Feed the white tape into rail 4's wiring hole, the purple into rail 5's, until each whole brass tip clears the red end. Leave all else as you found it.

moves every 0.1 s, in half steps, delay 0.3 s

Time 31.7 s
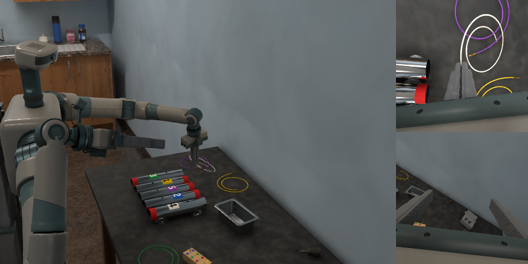C524 R469634518585529545553463423128e411687447 L503756726506598519579484560001e418692741

L499448527511500497500
L499448527511498497500
L499448527511500497500
L500450525511500497500
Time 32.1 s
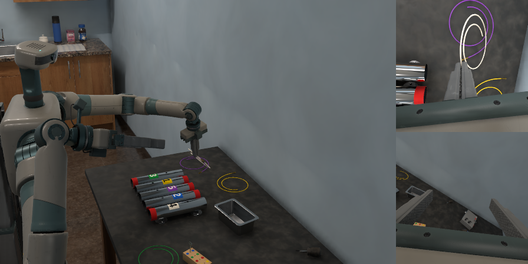C524 R469634518585529545553463423128e411688447 L504747731509596526578477558001e418686743

L498466517
L497482510
hold
hold
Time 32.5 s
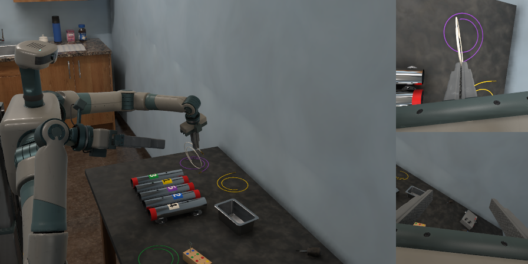C524 R469634518585529545553463423128e411688447 L504739735510594532578472557001e418683745

hold
hold
hold
hold
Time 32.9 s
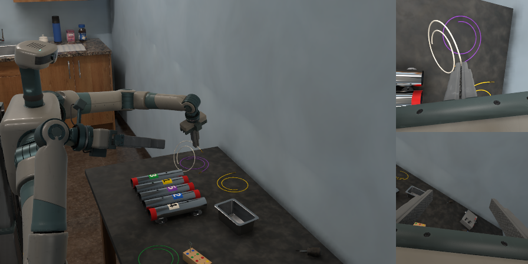C524 R469634518585529545553463423128e411688447 L504738735510594532578472557001e418682745

hold
hold
hold
hold
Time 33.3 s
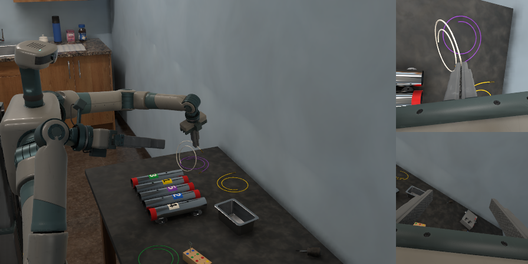C524 R469634518585529545553463423128e411688447 L504738735510594532578472557001e418682745

hold
hold
hold
hold
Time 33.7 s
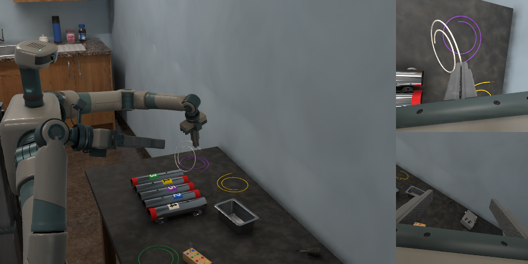C524 R469634518585529545553463423128e411688447 L504739735510594532578472557001e418682745

hold
hold
hold
hold
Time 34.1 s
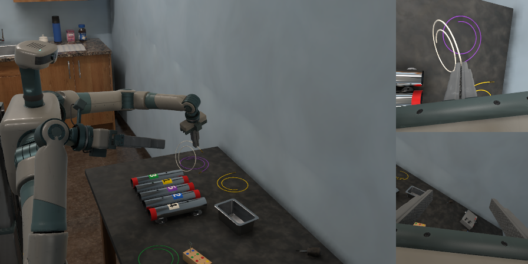C524 R469634518585529545553463423128e411688447 L504739735510594532578472557001e418682745

hold
hold
hold
L499460477495508493500
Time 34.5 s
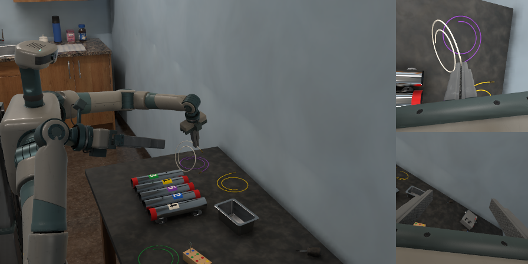C524 R469634518585529545553463423128e411688447 L504739735510594532578472557001e418682745

L498422452489518487500
L499392434484524483500e482464522
L495390427482526482500e485462519
L495398419482526482500e487466516
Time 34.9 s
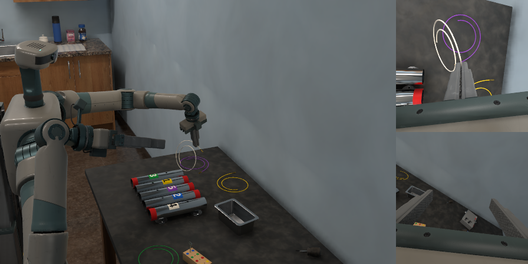C524 R470634518585529545553463423128e411688447 L504733732515594529579471554001e417681746

L496412410482528482500
L495436419489534490500
L492458433499538497500
L493474444507542504500
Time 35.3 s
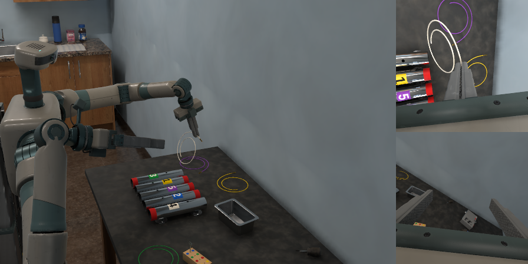C524 R469634518585529545553463423128e411687447 L504715717530594516583466544001e414675749

L494480447509544505500
L492486446511546506500
L491490448512546504500
L490492445512544504500
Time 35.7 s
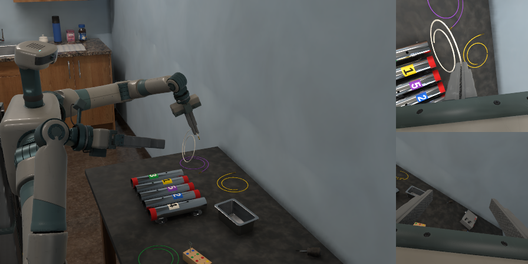C524 R469634518585529545553463423128e411687447 L503709706533594510592466521001e416673748

L491494443510544503500
L490496441510544503500
L491498439510546503500
L491498439512546504500
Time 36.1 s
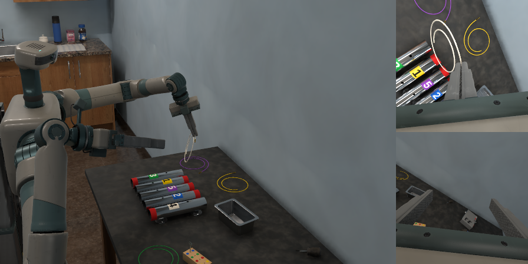C524 R469634518585529545553463423128e411687447 L502708696533594507594467493001e420671745

L491500439512546502500e525490479
L490502441511544501500
L490502441511544501500
L489504443511544501500
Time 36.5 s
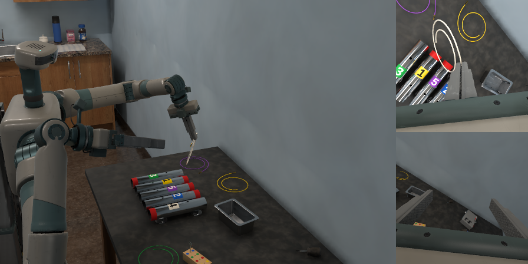C524 R469634518585529545553463423128e411687447 L501708685533594505589471464001e424670742

L492506442511546501500
L491508443511546501500
L491508443512544499500
L493510444514542491500
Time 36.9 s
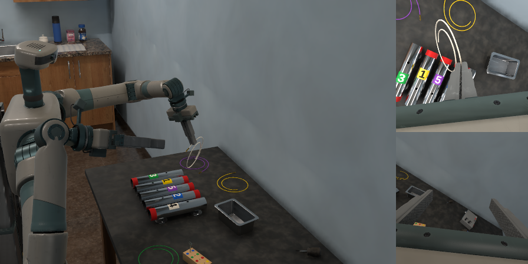C524 R469634518585529545553463423128e411688447 L500709674533594502575475439001e428670738

L497510446514540482500
L496510448516538479500
L497512449517536477500
L497514449517536477500e513504484
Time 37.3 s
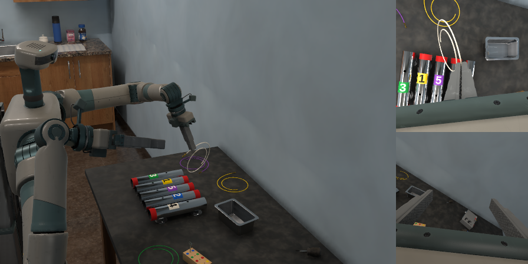C524 R469634518585529545553463423128e411687447 L499711664537593501555478420001e432670734

L497514449518536478500e514508482
L496514451519536476500e514504482
L498516452521534477500e516510479
L498518452521534477500
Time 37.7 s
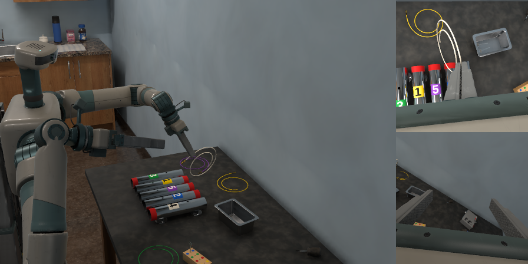C524 R469634518585529545553463423128e411687447 L499713655550587501533482407001e434672731

L496518451523532478500
L496520452525532477500
L497518453526530475500
L498518456528530476500
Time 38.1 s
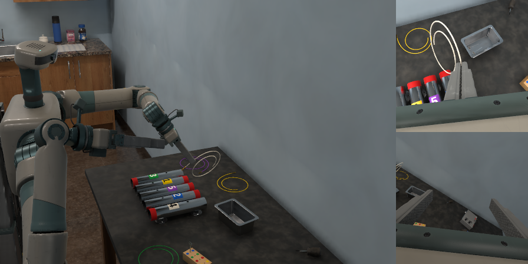C524 R469634518585529545553463423128e411687447 L499717646562579500511492401001e437673727

L499518459528528476500
L500518466530528477500
L501524471527526478500
L504540480519524485500e503514495
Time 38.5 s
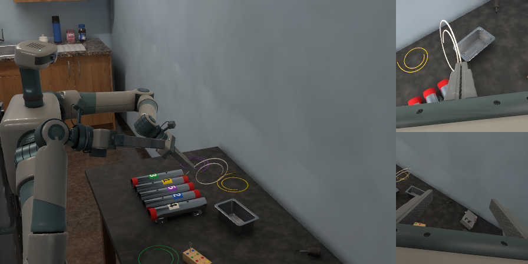C524 R469634518585529545553463423128e411687447 L500720638573569501492509401001e441676721

L507558486506524492500e487526511
L514572503497522501500e470532536
L517576520491520504500e456534554
L516570529487518507500
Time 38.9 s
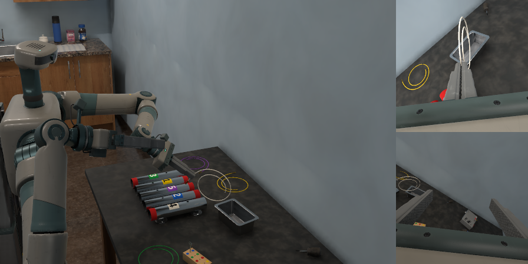C524 R469634518585529545553463423128e411687447 L501727633579561497479523405001e441678719

L515564528486518509500
L513556523486520509500
L511550522487518507500
L506532514491512504500
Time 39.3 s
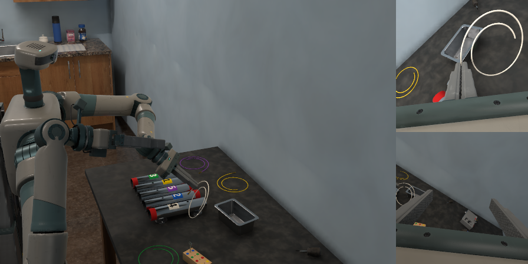C524 R469634518585529545553463423128e411687447 L504740636576563484467516407001e434684729

hold
L499502502
hold
hold
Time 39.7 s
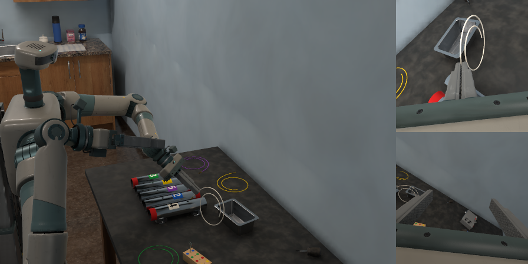C524 R469634518585529545553463423128e411687447 L506747639572565475459510409001e428686734

hold
L487502502
L478506502
L476512503
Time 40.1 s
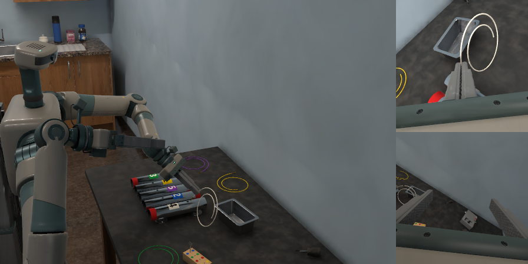C524 R469634518585529545553463423128e411687447 L506747639572565475459510409001e428686734

L481516506
L485520508
L485522508499502502500e493504505
L487524507493506512500
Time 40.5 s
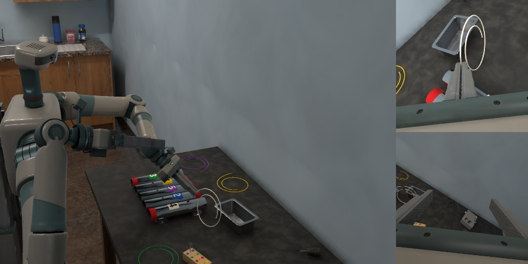C524 R469634518585529545553463423128e411687447 L503749639572565475459510409001e427688735

L490522506487510525500
L493522505484514535500
L491518504482516538500
L493518505482516538500
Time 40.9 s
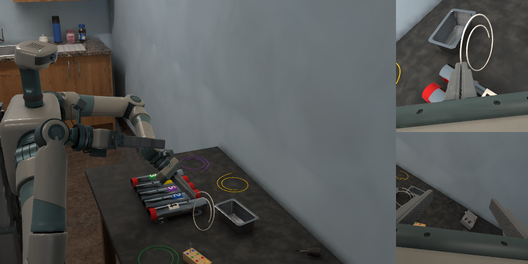C524 R469634518585529545553463423128e411687447 L501754640567568470456504410001e425687737

L493514505483512536500
L495506504487508525500
L498500504493504512521
hold
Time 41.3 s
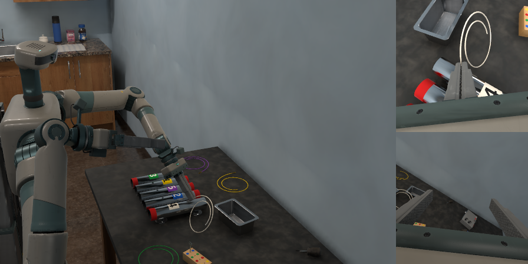C524 R469634518585529545553463423128e411687447 L500758641546578458449484415001e427676738

hold
hold
hold
hold
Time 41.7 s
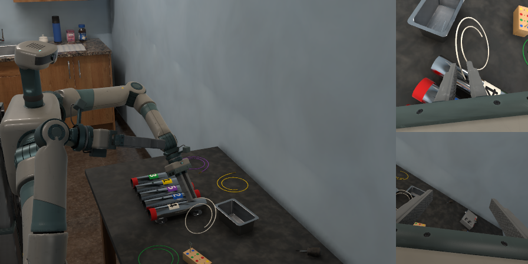C524 R469634518585529545553463423128e411687447 L500758641541579454449479417022e428673738

hold
L492480507504502500500e502478501
L487466511510504498497e504456502
L495466504522510498500e524448481
L509480491531514496500e543454457
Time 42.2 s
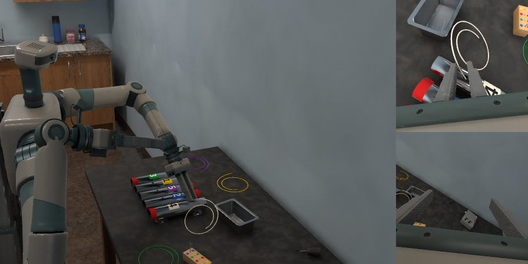C524 R469634518585529545553463423128e411687447 L499757641541579455449479417022e428672738

L520492479536518496500e561454435
L525498477538518497500
L525500477539520498500
L525496477539520498500
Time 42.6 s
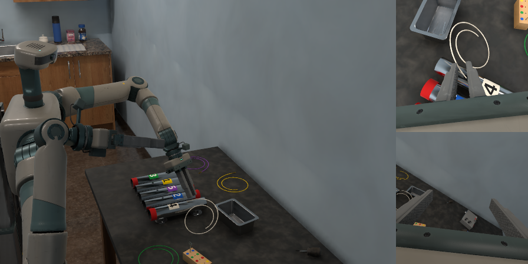C524 R469633518585529544553463423128e411687447 L500753640540585465442494419019e434664732

L525496477538520500500
L524496476539520503500
L525496475538522504500
L525498475538522504500
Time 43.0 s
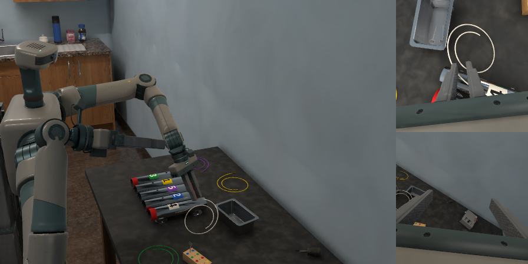C524 R469634518585529544553463423128e411687447 L506753636537591481432512427019e444656717

L524496476537522506500
L524496476537522506500e534476392
L524494476537522508500
L524494476536522510500
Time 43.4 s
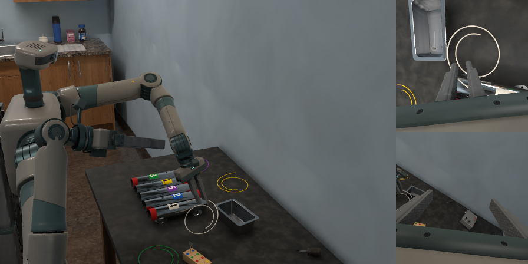C524 R469634518585529544553463423128e411687447 L510753632533594498423526442019e452651700

L524494476535522511500
L524494476536522512500
L524494476536522514500
L522494475532520512500
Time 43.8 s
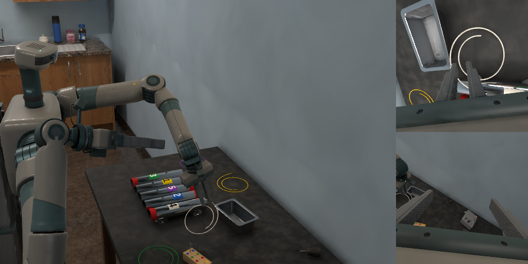C524 R469634518585529544553463423128e411687446 L515752627528595515414531460019e457648681

L514494482522514509500
hold
hold
hold
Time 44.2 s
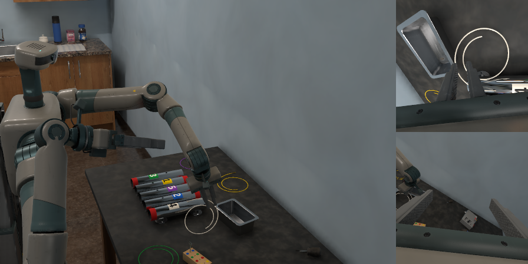C524 R469634518585529544553463423128e411687446 L519752623522593530408530477019e459652665

L498498504
L500498504500498500500
L504502514497488501500
L510506523495478502500
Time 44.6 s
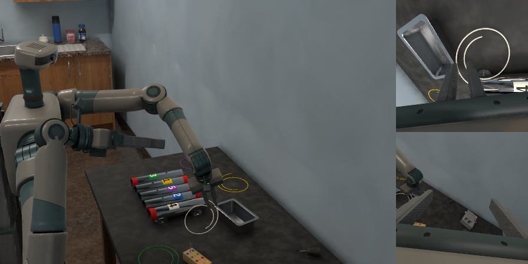C524 R469634518585529545553463423128e411687446 L520752623522592531407530478019e459652663

L515512532495472502500
L515516532495472502500
L510526528
L507532522497492501500e503530495
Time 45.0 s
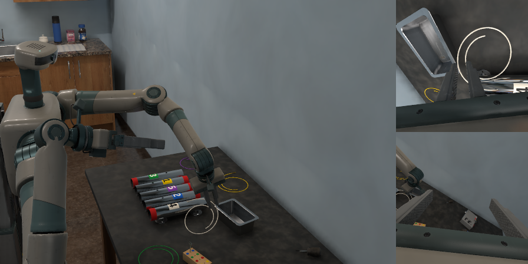C524 R469634518585529545553463423128e411687446 L522753626518593532410528468019e459654664

L504524514
hold
hold
hold
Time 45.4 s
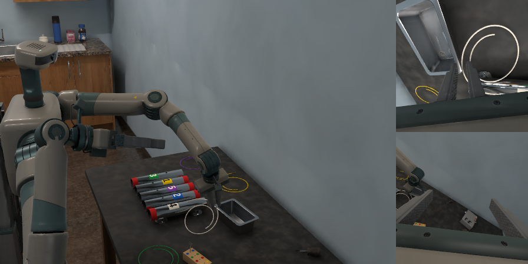C524 R469634518585529545553463423128e411687447 L523758630514594531412527460019e459659664

L496498503501500498481
hold
hold
L499496502
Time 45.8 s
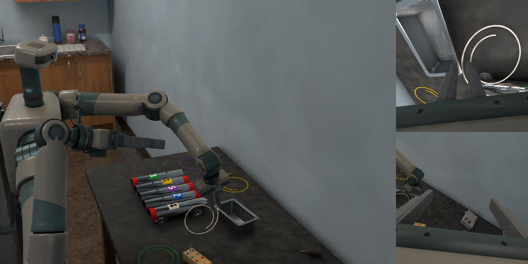C524 R469634518585529545553463423128e411687447 L524759630515594531412527460019e459659664

hold
hold
L497498501
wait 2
L478496502487502495500
